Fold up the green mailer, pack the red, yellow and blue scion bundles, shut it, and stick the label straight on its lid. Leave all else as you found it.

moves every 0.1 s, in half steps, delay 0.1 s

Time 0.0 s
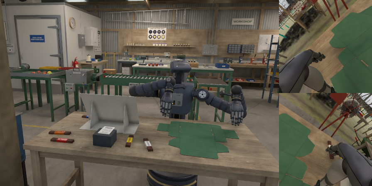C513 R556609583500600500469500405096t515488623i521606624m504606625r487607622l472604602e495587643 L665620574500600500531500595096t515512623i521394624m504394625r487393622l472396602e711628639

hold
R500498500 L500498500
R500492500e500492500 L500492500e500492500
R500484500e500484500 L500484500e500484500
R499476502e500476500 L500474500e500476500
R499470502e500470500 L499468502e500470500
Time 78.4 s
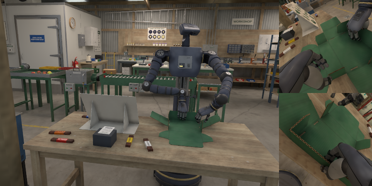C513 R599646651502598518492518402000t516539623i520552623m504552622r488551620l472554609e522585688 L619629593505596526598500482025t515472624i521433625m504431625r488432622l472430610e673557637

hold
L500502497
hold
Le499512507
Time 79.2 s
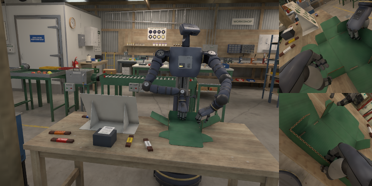C513 R599646651502598518492518402000t516539623i520552623m504552622r488551620l472554609e522585688 L619629592505596526598500482026t515473624i521433625m504432625r488432622l472430610e672562639

Le486522514
Le484522513
Le483520511
Le483518511
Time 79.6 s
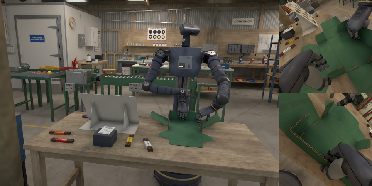C513 R599646651502598518492518402000t516539623i520552623m504552622r488551620l472554609e522585688 L619629592505596526598500482026t515473624i521433625m504432625r488432622l472430610e669567642

Le480518512
Le477516512
Le475514511
Le475512511
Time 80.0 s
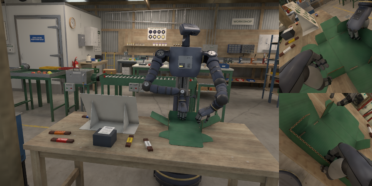C513 R599646651502598518492518402000t516539623i520552623m504552622r488551620l472554609e522585688 L619629592505596526598500482026t515473624i521433625m504432625r488432622l472430610e666569644

Le474512509
Le474508509
hold
Le489502504
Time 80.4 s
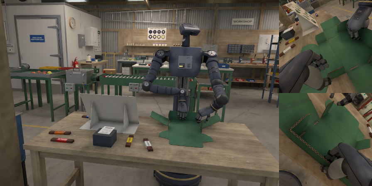C513 R599646651502598518492518402000t516539623i520552623m504552622r488551620l472554609e522585688 L619629593505596526598500482026t515473624i521433625m504432625r488432622l472430610e659572646

hold
hold
L500504497r500501500l500501500
Rt502523490i500490496m500499500 L500516500t500498500r500503500l500503500
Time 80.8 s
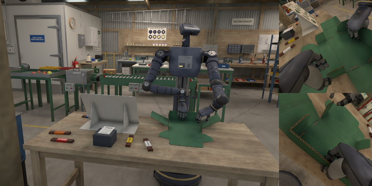C513 R599646651502598518492518402000t516539623i520552623m504552622r488551620l472554609e522585688 L619629593505596526598500482026t515473624i521433625m504432625r488432622l472430610e659572646

Rt502521491 L500528506t501492498i500504499m500502499r500505500l500505500e507504504
Rr500501500 L502536507t500496500i500504500m500505500e508504506
Rt501520492i499491497 L505536507t500497500r500505500l500505500
Rm500500501 L503530505i500502501m500504501
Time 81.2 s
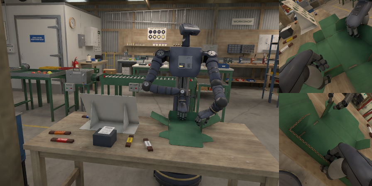C513 R599646651502598518492518402000t516539623i521552623m504552622r488552620l472554609e522585688 L619636594505596526598500482017t515469624i521437625m504436625r488438622l472435610e659573647

L500522503t500498500i500504500m500504500
L500512500t499500500i500501500m500501500
Lt500494499i500503499m500502499
Lt500499500i500501500m500501500
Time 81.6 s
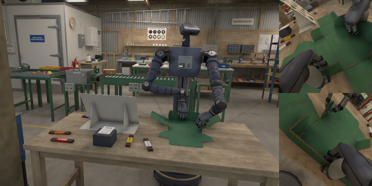C513 R599646651502598518492519402000t516539623i521552624m504553623r488552620l472554609e522585688 L619639595505596526598500482013t515467624i521439625m504439625r488440622l472438610e659573647

Lt500498500i500502500m500501500r500503500l500503500
Lt501492497i500505498m500503499
R499516504 Lt500501500i500499500m499500500
Lt500494498i500503499m500502499
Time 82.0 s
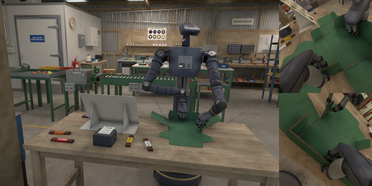C513 R599646651502598518492519402000t516539623i521552624m504553623r488552620l472554609e522585688 L620639595505596526598500482004t516461622i521443624m504442625r488443622l472440610e659573647

Lt501489497i500506499m500503499
Lt502483494i499509497m501505498
Li499508497r500502500l500503500
Lt501487495i499510497m500505499r500504500l500504500
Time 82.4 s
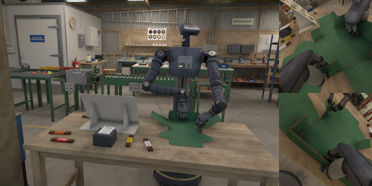C513 R599646651502598519492519402000t516539623i521552624m504553623r488552620l472554609e522585688 L620639595505596526598500482000t516457622i521444624m504443624r488443622l472441610e659573647

R499514504t501517493i500492497r499501501
R499508504t501514495i500494498m500501500 Lt502486494i500511496r500504498l500502500
R499500504t500510497i500496499 Lt502485494m500505498r500504498l500502500
R496498502t500503499i499498499r501500499
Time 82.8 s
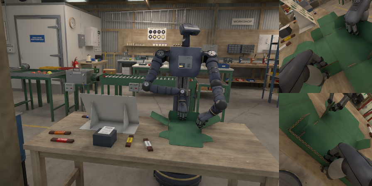C513 R599646652502598519492519402000t517539623i521553624m504553624r487553621l472554609e522585688 L619639595505596526598500482000t516458622i521445625m504444625r487445622l472445610e659573647

R496500499t499499500i499500500l500501500 Lr501502500
R494500495500500500500t499498500i500501500m500501500r501502499l500503500 L502502501498500499500
R494500495t499500500i500500499m500500499r500501500l500501500 Lt501484493i499511496m501505498l500501500
R495498493t500499499i500501499m500502500r500502500l500502500
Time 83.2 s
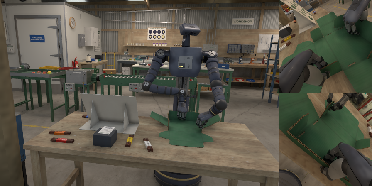C513 R598646651502598519492519402003t516536624i521555624m504554623r489554620l472556609e521585689 L620639595505597525598499482000t516458622i521445625m504445624r488446622l472446610e659573647

R496498492t500497499i500503499m500504500r500504501l500504500
R496498492t500491500i500510501m500510501r500510501l500512500
R495500493t499492501i500508502m500507502r499509501l500509500
R495500493t499489501i500510502m500510502r499510501l500508500
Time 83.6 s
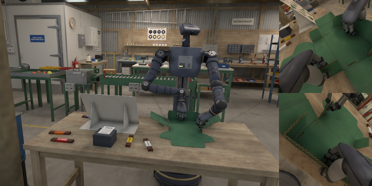C513 R597645650502598519492519402016t516530623i521561624m504561624r488561621l472564609e521584688 L620639595505597525598499482000t516458622i521445625m505445624r488447622l472447610e659573647

R495500493499500502500t499491501m500506501l500506500
R495498493t500490500i500511500m500507500r500507500l500508500
R495500493t500494500r500504500l500505500 L500502500
R495500493t500493499i500511500m500506500r500506500l500506500
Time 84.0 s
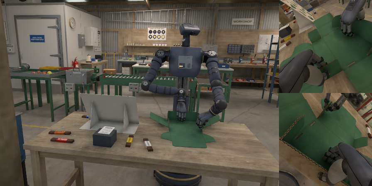C513 R596645648501598518492518402039t515517624i521571625m504570625r488571621l472573609e520584688 L620639595505597526598499482000t516458622i521445625m505445624r488447622l472447610e659573647

R494500495t500494499i501510500m500506500r500506500l500505500
R495500493i501510500m500505500r500506500l500505500
R495500493498500499500t500495500i501510500m500505500r500506500l500505500 Li499513494
R495500493t500497500i500508500
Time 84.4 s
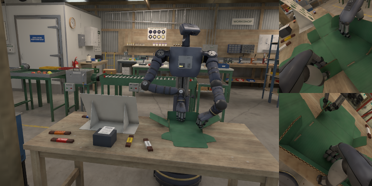C513 R595645647501598518492518402055t515510623i522581625m504577625r488578621l472580610e519583688 L620639595505597525598499482000t516458622i521445625m505446624r488447622l472447610e659573647

R497504495t501497500i500507500m500504500r500504500l500504500 L500502500499500502500i499512495r500503499
R498514499t501500500 L502498504493500502500
R500522503t501501501 L502494513485500503500e536548541
R499524504t500503501i500503501m499500500r500498500l501498500 L505488522475500505500e561562562
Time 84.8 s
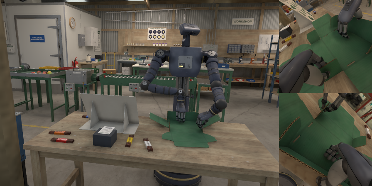C513 R595645646502599516493516402059t515507623i521583624m504580625r488582621l472583610e519583688 L620638595504598522598499482000t516458622i520445625m505446624r488448621l472447610e660575649

Rt500510501i500497501m500499500r500494500l501494500 L505486531466500506500e575562569
Rt501516500i500494501m500497500 L504490535465502507500
Rt501518499i500493500 L505494538465502507500
Rt502509499i500497500m500499500 L503494539465500507500
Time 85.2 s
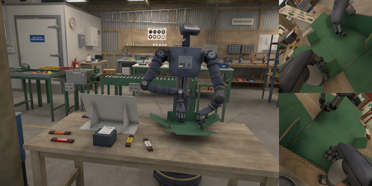C513 R595646646503599514493515401046t514516624i521577625m504577625r488576621l473578610e518583689 L621636600500600497598499482000t515458622i520445625m505446624r488449621l472447610e674587663

Rt501505499i500496500m500496500r500495500l500495500 L505494541465500507500
R498520512507502504500t501501500r500494500l500494500 L505498541465502507500
Rt501500501i500499501m500498501 L505504541465502507500
Rt501500501m500501501 L503508539464500506500
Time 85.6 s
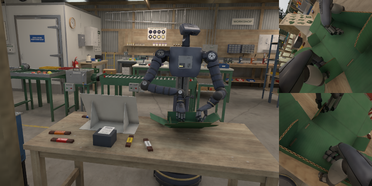C513 R595646646503599515493516402038t514519624i521572624m504572624r488570621l473572610e518584689 L622634607494594467598500482000t515458622i520444625m505446624r488449621l472447610e686596684

R498518506t501500500i500503501 L503512539464500506500i500514494m500503499r500501500
Rt502500500 L506520539466502506500
Rt502499500i500504501 L507526538466502506500
L507534535466500506500
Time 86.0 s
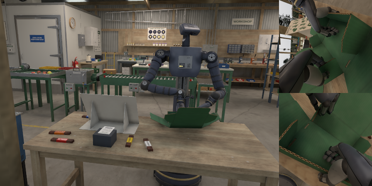C513 R595646646503599516493516402039t514518624i521572624m504572624r488570621l473572610e518584689 L623634614489580442598501482000t514458622i521444625m504446624r488448622l472447610e692599701

L506540534468500504500i499511496m500504498r500503499
L508544528475502502500
Rt501500500 L507544519482502500500
L508538506490500499500
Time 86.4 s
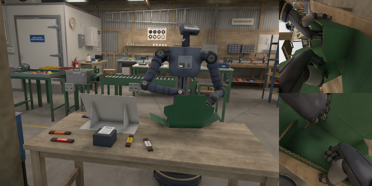C513 R595646646503599515493515401041t514517624i522573624m504573624r488570621l473572610e519584689 L623637619486565425598501482000t512456621i521443626m504445625r487448622l472447610e695598714

L506528500
hold
hold
L505524494
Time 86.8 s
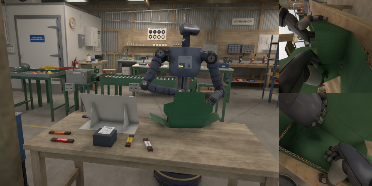C513 R595646646503599515493515401042t514516624i522573624m504573624r488570621l473572610e519584689 L623638620486563424598501482000t512456621i521443626m504445625r487448622l472447610e696598715

L504528498500500497500
Rt501500500 L504532501494500498500
L506530500
L505526494500500497500
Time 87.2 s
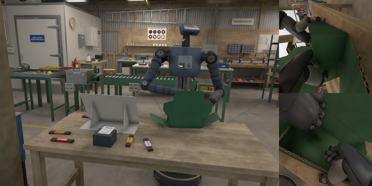C513 R595646646503599515493515401042t514516624i522573624m504573624r488570621l473572610e519584689 L624639622486560421598500482000t512456621i521443626m504445625r487448622l472447610e697597717

hold
hold
hold
Re508510509
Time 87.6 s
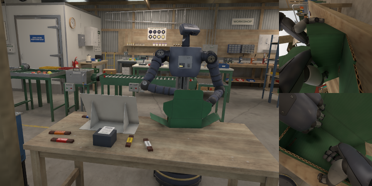C513 R595646646503599515493515401042t514516624i522573624m504573624r488570621l473572610e519584689 L623640622486559421598500482000t512456621i521443626m504445625r487448622l472447610e697597718

Re514528533
Re521540549
Re526542556
Re530540557
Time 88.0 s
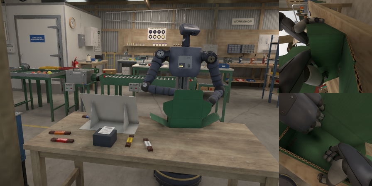C513 R595646646503599515493515401042t514515624i522573624m504573624r488570621l473572610e521590698 L623640622486560421598500482000t512456621i521443626m504445625r487448622l472447610e697597718

Re533538557
Re533532551
hold
hold
